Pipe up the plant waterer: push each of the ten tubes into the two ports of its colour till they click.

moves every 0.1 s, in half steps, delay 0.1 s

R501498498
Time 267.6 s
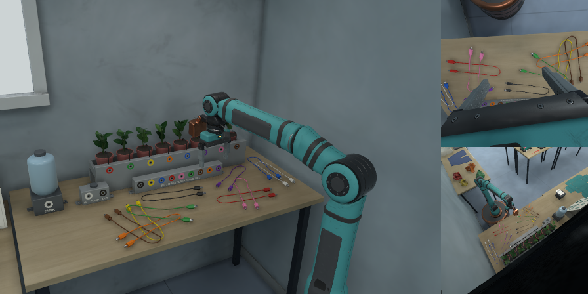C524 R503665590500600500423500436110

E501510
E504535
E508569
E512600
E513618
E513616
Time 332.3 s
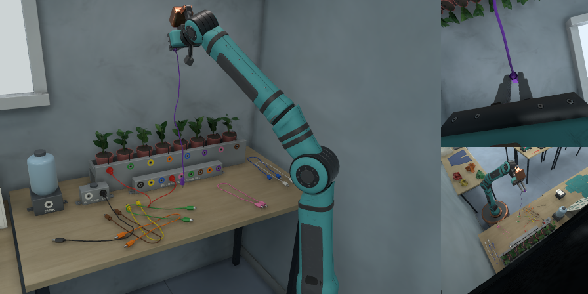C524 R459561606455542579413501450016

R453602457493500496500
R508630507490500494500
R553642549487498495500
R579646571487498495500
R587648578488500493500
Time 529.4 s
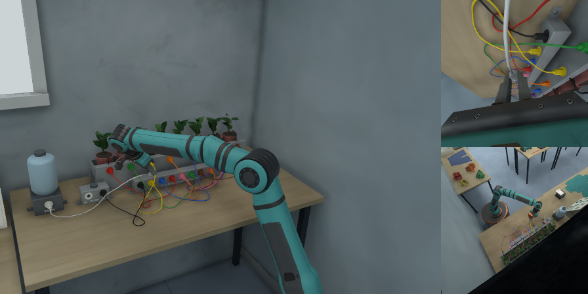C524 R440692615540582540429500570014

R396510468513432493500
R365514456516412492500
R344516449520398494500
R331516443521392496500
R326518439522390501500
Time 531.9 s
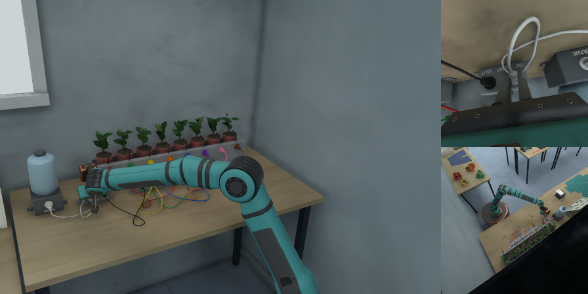C524 R377716600462568563415500448014

hold
R492498516502500504500
R499498502500500500500
R500498500
hold
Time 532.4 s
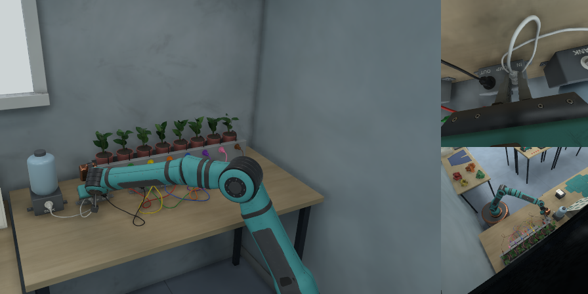C524 R376716601462568562415500448014

hold
R501498505
hold
hold
R503496499500500500500
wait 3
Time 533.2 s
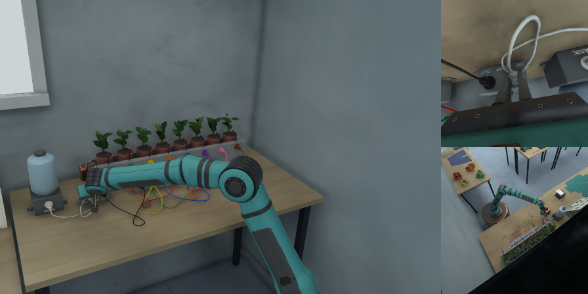C524 R376716601462569562415500448014

R503496499500500500510
hold
hold
hold
R503496499498500499500
R503500499490502494500
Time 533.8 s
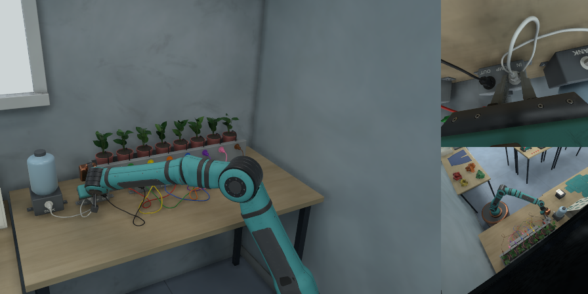C524 R376716601462569562415500448024

R504502500479504488500
R503504499473506483500
R504500498473504484500
hold
R504498498490500494500
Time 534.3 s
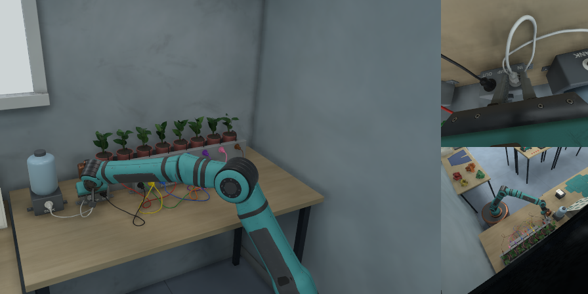C524 R376717601470579553413500450024

R504496498
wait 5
R502496501
hold
hold
R504496500499500502476
hold
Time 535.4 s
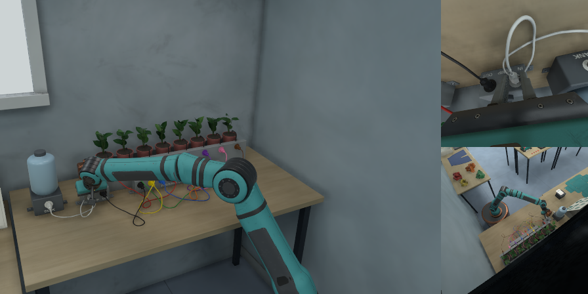C524 R376717600471581551413500450024

hold
R503496499500500500500
hold
R502496501
hold
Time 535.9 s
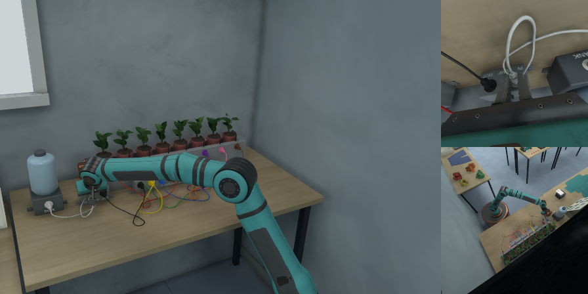C524 R377717600471582550413500450014

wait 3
R500498507505504503500
R497500512510506506500
R496500519512506507500
R494500524512502507500
R493500526
R492500527506500506500
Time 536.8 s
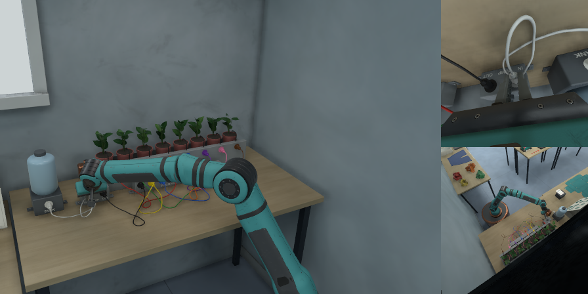C524 R376717600471579554412500452014

hold
R493500526509498505500
R493500526511500506500
hold
R493500526509504505500
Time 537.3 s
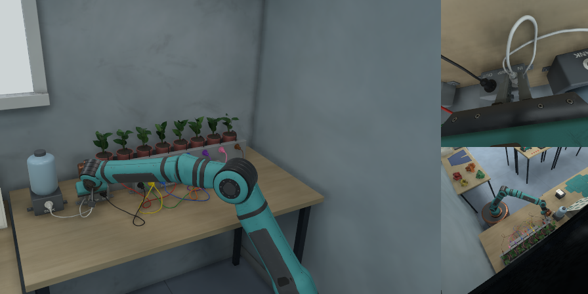C524 R376717601470579554413500451014

R492500527507506504500
R493500528507504504500
R495500527
R498498517503498504500
R499498506502498501500
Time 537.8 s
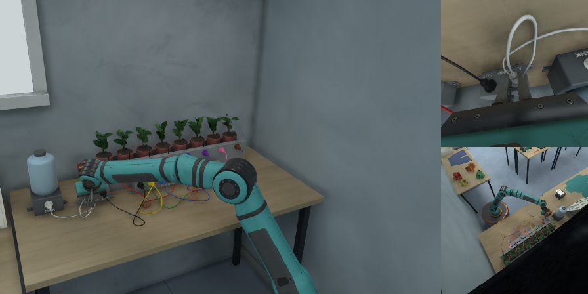C524 R376717601471579554412500453014

R501496503500500500500
hold
hold
hold
hold
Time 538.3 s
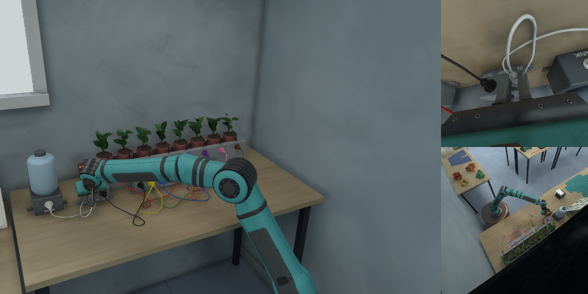C524 R376717601471580553412500452014

R500498516505502503500
R497498521507502504500
R495500529
R493500533509500505500
R492500532
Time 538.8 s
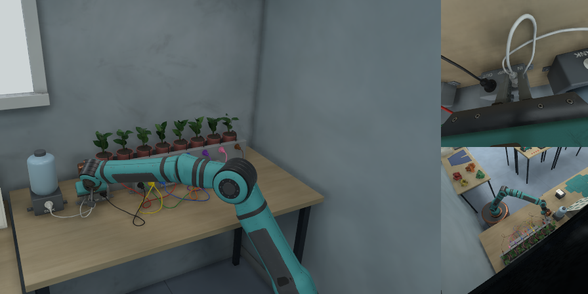C524 R376717601471579553412500452014

hold
R496498516504500502500
R498498504502500501500
R499498502
R501498503502502501500
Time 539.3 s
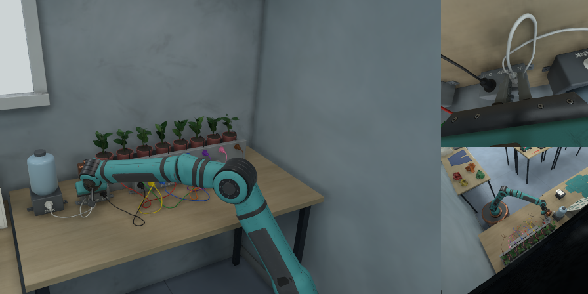C524 R376717601471579553413500451014

hold
hold
hold
R503496499500500500500 B500500500
hold
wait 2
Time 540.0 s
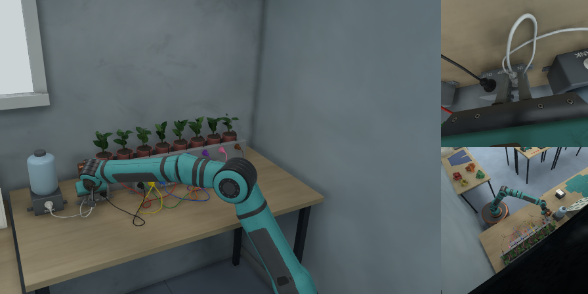C524 R376717601471579553413500451014

R503496499
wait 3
R503496499500500500540
R503496499500500500540
R503496499500500500537
R503496499
hold
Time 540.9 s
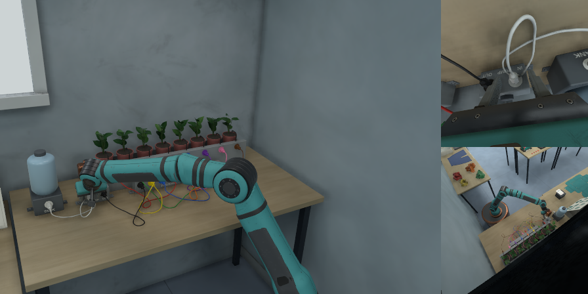C524 R376717601471579553413500451060

R504488497501502503500
R506476497
R515448485
R528414470502500501500
R550388454504500502500
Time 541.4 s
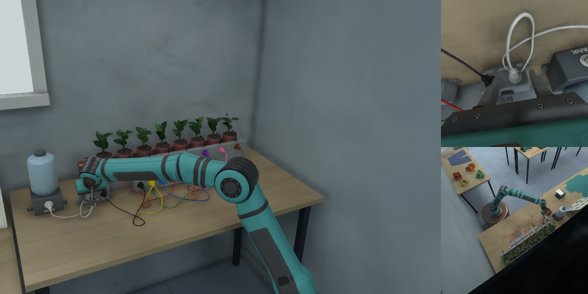C524 R377713600470579554412500452060

R574374445507500504500
R595372443511498506500
R612380445512498507500
R623386447512498507500
R629392448510500506500
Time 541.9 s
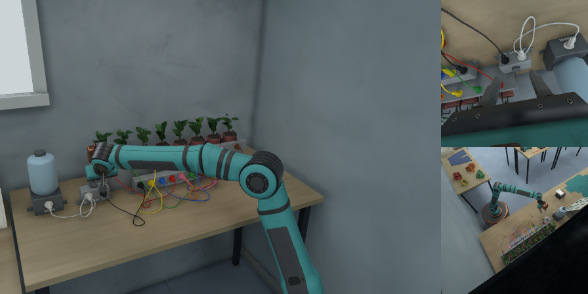C524 R393690589467575558413500451060

R627396450509500505500
R621402451
R603418459503500502500
R577438470
R549462482502500501500
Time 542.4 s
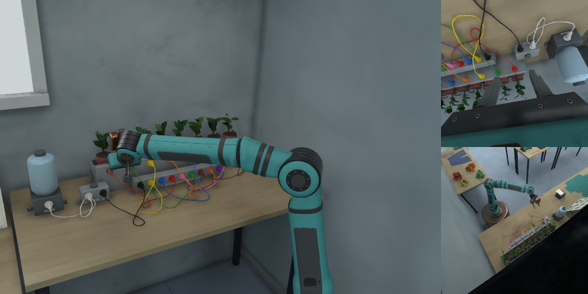C524 R416671580465571562413500451060

hold
hold
R505494498
hold
hold
hold
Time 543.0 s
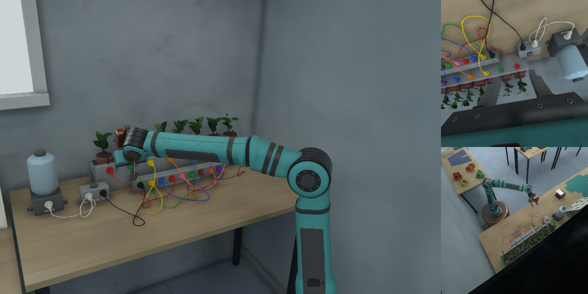C524 R420668578465570562413500451060

hold
hold
hold
hold
hold
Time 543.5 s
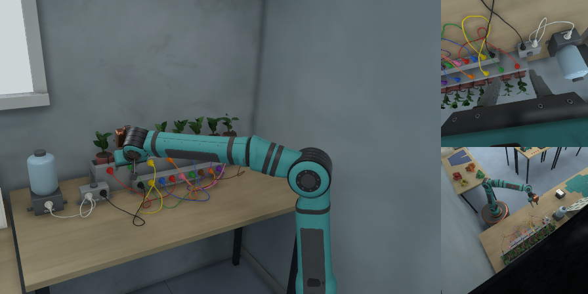C524 R420668578465570562413500451060

hold
hold
hold
hold
hold
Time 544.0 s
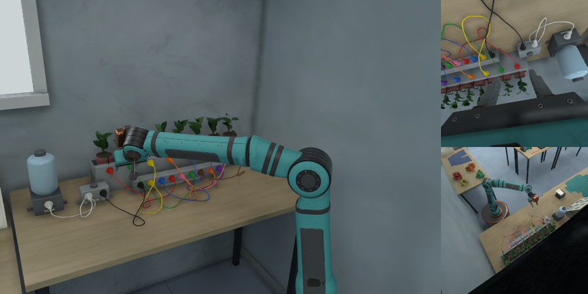C524 R420668578465570562413500451060

done
